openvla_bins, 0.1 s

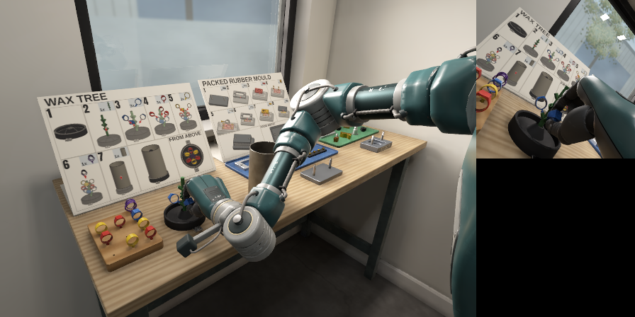R -113 102 643, -43 35 83, -35 -91 21, 0, tips 15 37 124, 16 58 125, 7 45 63, -10 43 57, -22 41 51. Camera 414, 2 -91 -41

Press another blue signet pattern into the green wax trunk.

129 127 127 134 126 132 25 127 129 128 128 128 128 128 128 132 128 128 128 128 128 131
